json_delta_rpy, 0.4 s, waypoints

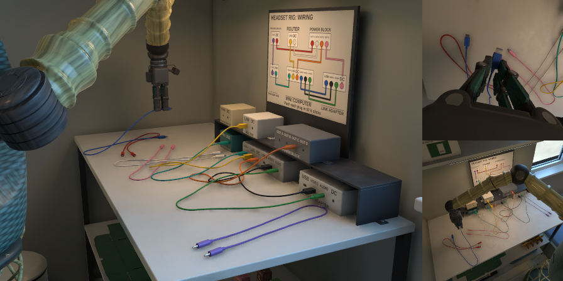R 912 -37 154, 2 -1 -100, -76 -66 -1, 15. Camera -560 -874 464, 89 38 -26, 39 -92 -1

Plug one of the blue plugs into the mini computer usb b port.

{"arm": {"position": {"x": -58.0, "y": -9.2, "z": 81.9}, "rotation": {"roll": 0.1, "pitch": 0.2, "yaw": -0.6}, "grip": 0.00}}
